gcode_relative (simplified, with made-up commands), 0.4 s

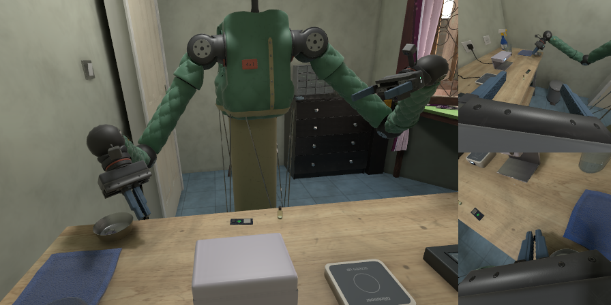R 770 -395 915, 52 45 -73, 65 -76 -1, 6. L 602 234 1124, 23 -94 -25, -97 -19 -18, 110. Camera 1289 -199 1241, -94 3 -35, 6 100 -6

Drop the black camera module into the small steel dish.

T1 G91 G1 X-20.7 Y-58.3 Z-20.0 A0.0 B0.1 C-11.6 S6.4
T2 G91 G1 X-0.4 Y-0.2 Z0.3
